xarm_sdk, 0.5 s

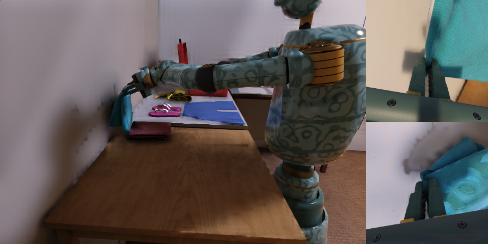R 824 -98 244, 84 34 -43, -42 -13 -90, 7. L 785 25 241, 90 6 -43, -42 -13 -90, 7. Base. Camera 278 944 485, 23 -91 -35, -97 -25 2
right.set_servo_cartesian([824.0, -97.7, 244.0, -115.6, 2.1, -68.9])
right.set_gripper_position(53)
left.set_servo_cartesian([785.4, 24.5, 241.2, -115.8, -5.3, -83.9])
left.set_gripper_position(53)
base.move(0.0, 0.0, 0.0)

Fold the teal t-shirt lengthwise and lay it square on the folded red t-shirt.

right.set_servo_cartesian([820.6, -98.0, 237.2, -115.5, 2.1, -68.9])
right.set_gripper_position(31)
left.set_servo_cartesian([782.1, 23.6, 234.3, -115.8, -5.4, -83.9])
left.set_gripper_position(56)
